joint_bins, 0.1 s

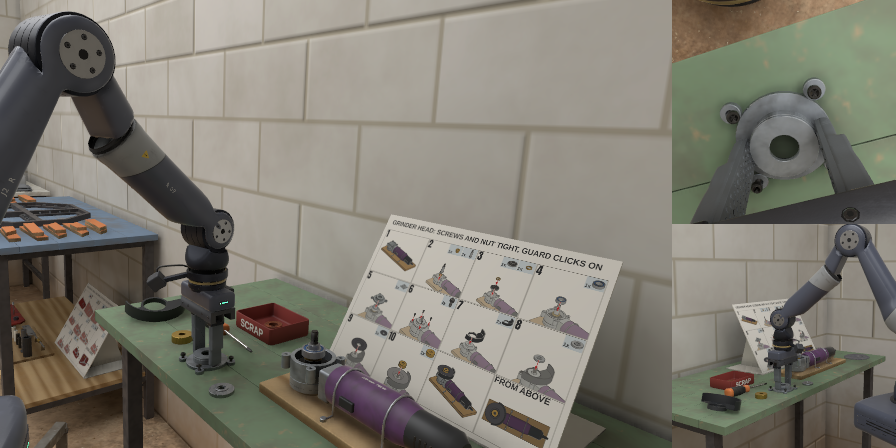R joints -35 39 92 0 48 12, 422 253 20, 1 0 -100, -40 92 -1, 47. Torso joints 453. Camera 348 -617 411, 32 93 -17, 95 -32 6

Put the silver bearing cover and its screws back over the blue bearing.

129 123 127 128 134 127 87 128
